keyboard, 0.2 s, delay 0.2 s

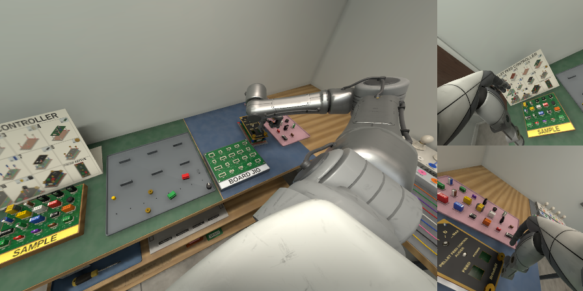R 245 540 594, 0 100 0, 97 0 25, 14, tips 16 29 122, 18 72 123, 7 47 80, -11 44 71. L -600 221 109, 0 100 0, 63 0 -77, 104, tips 9 10 133, 25 -112 135, 6 -113 135, -11 -113 131. Base. Head -39 48. Camera 639, 0 75 66, 100 0 0

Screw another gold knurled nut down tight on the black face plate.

-
